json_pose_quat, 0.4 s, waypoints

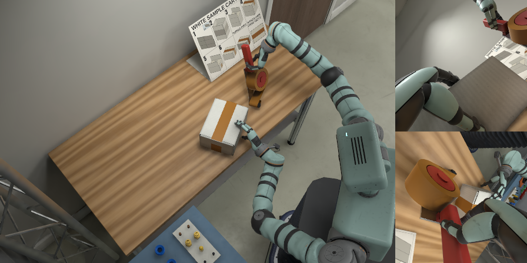R 593 -485 205, 79 -7 -61, -36 75 -55, 0, tips 38 34 100, 15 49 106, 4 38 102. L 535 -233 65, 81 -38 -45, -41 19 -89, 78, tips 13 6 105, 18 -85 105, 4 -85 105. Base. Camera 387 535 1419, 21 -45 -87, -93 -36 -4
{"right": {"position": [0.593, -0.485, 0.205], "rotation": [0.403, -0.300, 0.845, -0.184], "gripper": 0.000, "thumb": [0.038, 0.034, 0.100], "index": [0.015, 0.049, 0.106], "middle": [0.004, 0.038, 0.102]}, "left": {"position": [0.535, -0.233, 0.065], "rotation": [0.280, -0.458, 0.718, -0.442], "gripper": 0.078, "thumb": [0.013, 0.006, 0.105], "index": [0.018, -0.085, 0.105], "middle": [0.004, -0.085, 0.105]}, "base": [0.000, 0.000, 0.000]}

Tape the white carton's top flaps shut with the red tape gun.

{"right": {"position": [0.615, -0.508, 0.195], "rotation": [0.320, -0.206, 0.906, -0.187], "thumb": [0.018, 0.054, 0.093], "index": [0.016, 0.026, 0.096], "middle": [0.004, 0.037, 0.101]}, "left": {"position": [0.536, -0.233, 0.060], "rotation": [0.277, -0.460, 0.721, -0.438], "gripper": 0.063, "thumb": [0.013, 0.006, 0.104], "index": [0.018, -0.073, 0.108], "middle": [0.003, -0.074, 0.105]}}
